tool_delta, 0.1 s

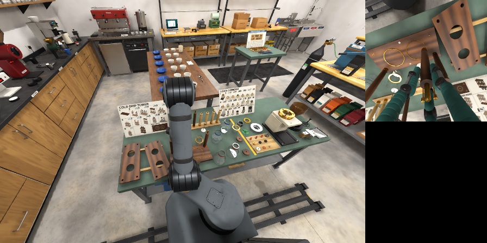R -32 722 455, -4 98 20, -79 10 -60, 29. Base. Camera 947, 0 73 68, 100 0 0

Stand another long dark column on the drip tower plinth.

R513544493501501500486
